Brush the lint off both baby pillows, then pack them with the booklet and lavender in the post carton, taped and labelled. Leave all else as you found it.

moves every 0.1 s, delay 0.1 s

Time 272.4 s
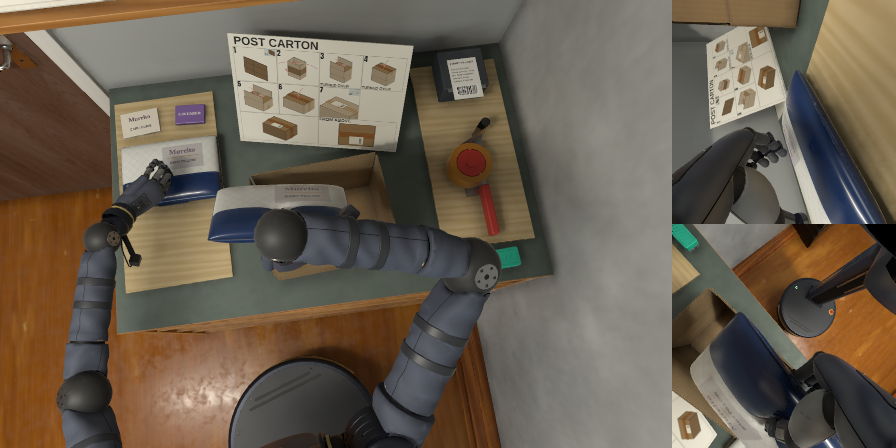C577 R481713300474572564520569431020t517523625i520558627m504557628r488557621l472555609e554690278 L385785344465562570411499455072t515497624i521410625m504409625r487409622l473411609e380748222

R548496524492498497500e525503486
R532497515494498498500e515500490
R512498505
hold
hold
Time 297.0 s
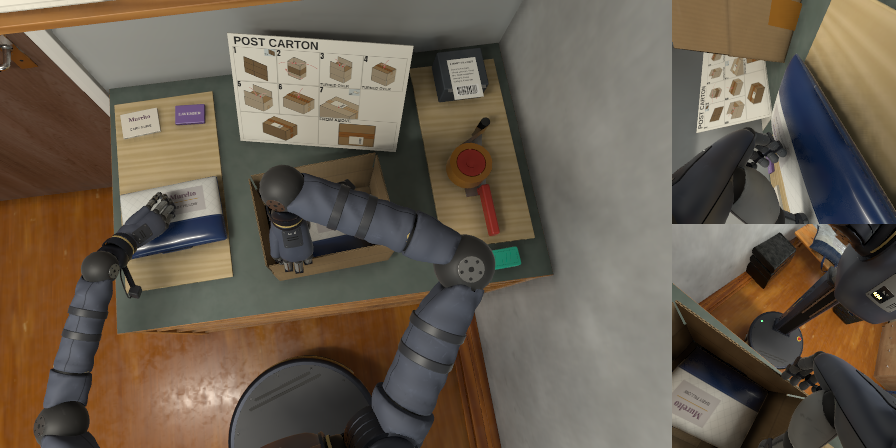C577 R480737298490593535515537408078t515500625i521593626m504593625r487593622l473591608e551690279 L387793324469574560411500454072t515497624i520409625m504409625r487409622l473411609e367755208

R459502463515503502500 L510503471492502497500
R459502463515503502500 L511502468491502497500
R459501463514503503500e460478500 L510502468491502496500e487498486
R460503464514503503500e455476497 L510503468490502496500i503499501
R463507465514502502500e451478495 L510502468490502497500t501501501
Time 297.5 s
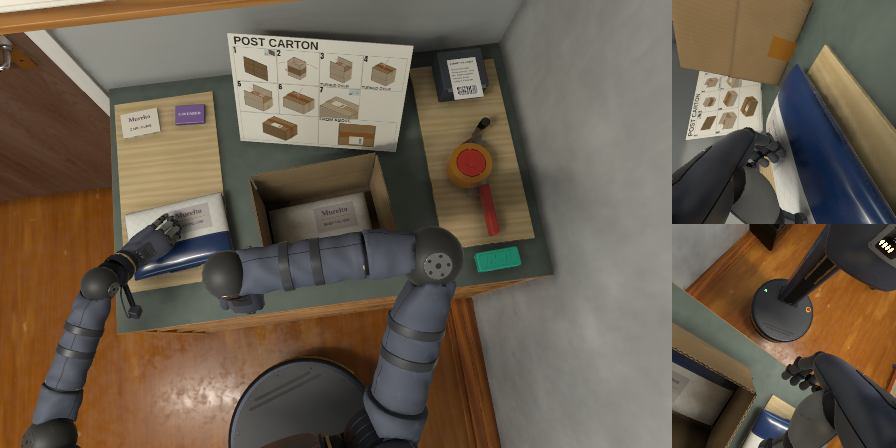C577 R458738279489579560508561421078t515500625i521593626m504593625r487593622l473591608e535680280 L392793309475582551410500456072t514496624i519410625m504409625r487409622l473411609e361756200

R467512467514501502500e451481492 L511503468490502496500
R473521471513498503500 L511503469490502496500t502502501i503499500
R479529474512496504500 L511503469490503497500t502501500i502497500r500502500l499499500
R487538477512493504500 L511503468490503497500t502496500i501500500m500501500r500504500l499501500
R492545479512492503500 L511503468490502496500t501490500i501503500m500503500
